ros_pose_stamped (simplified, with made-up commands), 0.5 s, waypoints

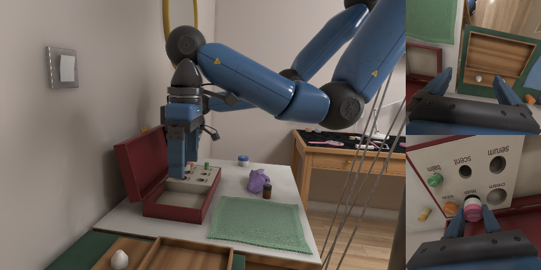R 655 -84 90, 26 0 -97, -1 100 0, 40. L 531 352 233, 0 0 -100, 0 100 0, 94. Base. Camera 388 845 404, 21 -96 -21, -98 -22 3
right_pose: {position: {x: 0.6547, y: -0.0837, z: 0.0905}, orientation: {x: -0.003, y: 0.992, z: 0.000, w: 0.129}}
right_gripper: {position: 0.0405}
left_pose: {position: {x: 0.5307, y: 0.3525, z: 0.2329}, orientation: {x: 0.000, y: 1.000, z: 0.000, w: 0.000}}
left_gripper: {position: 0.0940}
base: {forward: 0.0000, left: 0.0000, turn_left: 0.000}

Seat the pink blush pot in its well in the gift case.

right_pose: {position: {x: 0.6539, y: -0.0848, z: 0.0816}, orientation: {x: -0.004, y: 0.992, z: 0.000, w: 0.130}}
right_gripper: {position: 0.0382}
left_pose: {position: {x: 0.5307, y: 0.3526, z: 0.2329}, orientation: {x: 0.000, y: 1.000, z: 0.000, w: 0.000}}
base: {forward: 0.0000, left: -0.0001, turn_left: 0.000}
